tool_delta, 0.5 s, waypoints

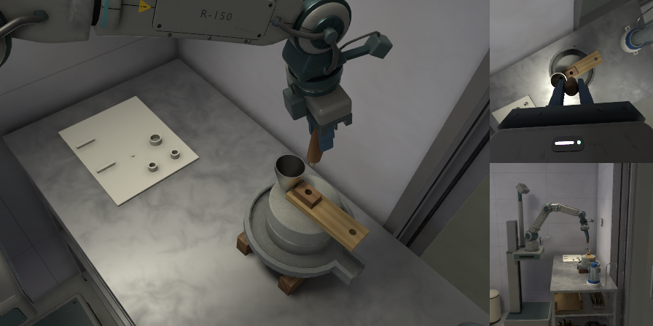R 148 469 454, 25 96 9, 35 -1 -94, 25. Base. Camera 807, 5 77 64, 100 -6 0

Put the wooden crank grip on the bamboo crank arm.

R540584536499499500475 B500500500
